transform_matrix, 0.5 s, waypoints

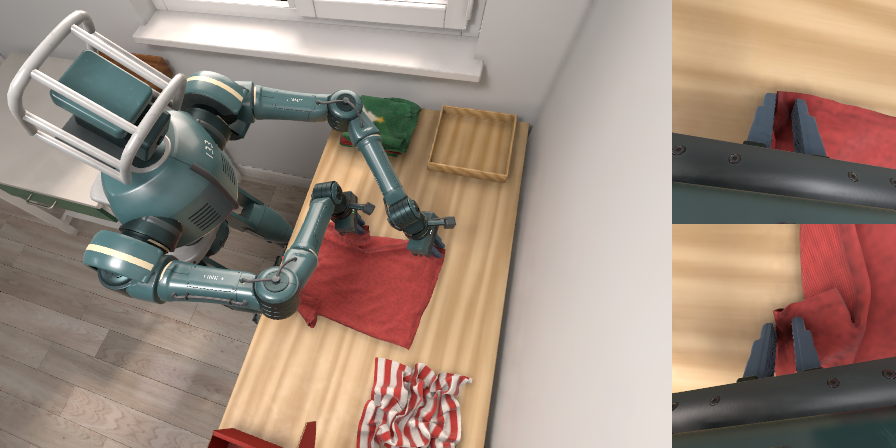R 413 121 18, 30 8 -95, 25 -97 0, 19. L 643 105 18, 48 0 -88, -7 -100 -4, 19. Base. Camera 627 -311 1045, -25 37 -89, 94 29 -14
right matrix: 0.918 0.254 0.305 0.413 0.241 -0.967 0.081 0.121 0.315 -0.001 -0.949 0.018; gripper: 0.019
left matrix: 0.875 -0.068 0.479 0.643 -0.078 -0.997 0.001 0.105 0.477 -0.039 -0.878 0.018; gripper: 0.019
base: 0.000 0.000 0.000

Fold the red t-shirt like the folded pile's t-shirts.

right matrix: 0.920 0.255 0.297 0.416 0.241 -0.967 0.082 0.115 0.308 -0.004 -0.951 0.016; gripper: 0.008
left matrix: 0.876 -0.069 0.477 0.642 -0.080 -0.997 0.002 0.099 0.475 -0.040 -0.879 0.014; gripper: 0.007
